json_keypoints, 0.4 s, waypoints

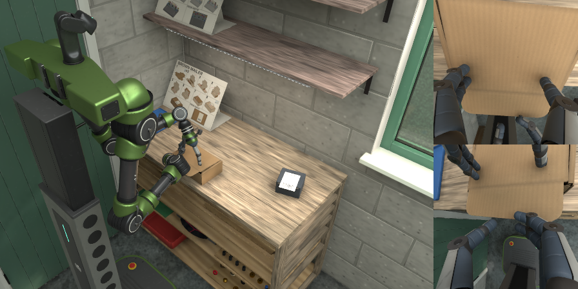R 399 -40 967, 48 32 -82, 14 -95 -30, 29, tips 0 -24 145, 12 22 146, -12 23 147. L 514 -22 958, 0 1 -100, -6 -100 -1, 120, tips 0 69 146, 12 -68 147, -12 -68 147. Camera -544 -1165 2274, 58 53 -62, 67 -74 0
{"right": {"points": [341.7, -78.8, 1065.1, 395.9, -16.6, 974.5, 402.6, -63.2, 959.9], "thumb": [0.0, -24.0, 145.5], "index": [11.5, 22.2, 146.4], "middle": [-11.5, 22.5, 146.6]}, "left": {"points": [514.1, -23.4, 1078.2, 509.5, -92.0, 957.5, 517.5, 47.8, 959.0], "thumb": [0.0, 69.1, 145.6], "index": [11.5, -68.0, 146.6], "middle": [-11.5, -67.9, 147.0]}}

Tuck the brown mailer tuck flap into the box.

{"right": {"points": [342.9, -79.1, 1055.9, 397.2, -16.7, 965.4, 404.0, -63.9, 950.7], "thumb": [0.0, -23.2, 145.3], "index": [11.5, 22.6, 146.5], "middle": [-11.5, 22.8, 146.7]}, "left": {"points": [555.2, -20.3, 1094.9, 551.5, -90.5, 975.4, 561.8, 48.0, 974.4], "thumb": [0.0, 68.0, 145.3], "index": [11.5, -67.6, 146.6], "middle": [-11.5, -67.6, 146.1]}}
